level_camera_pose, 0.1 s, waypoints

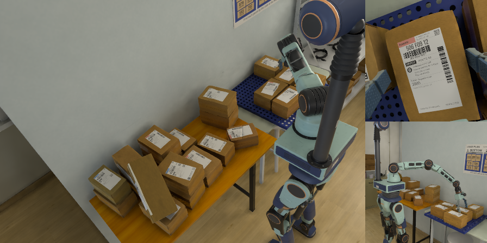R 531 1194 1602, 14 94 31, 67 14 -73, 130. Base. Camera 2027, -11 68 72, 99 16 0
R633798650514594531567514427130 B500500500

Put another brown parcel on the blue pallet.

R632798652514594531567514427129 B501500500
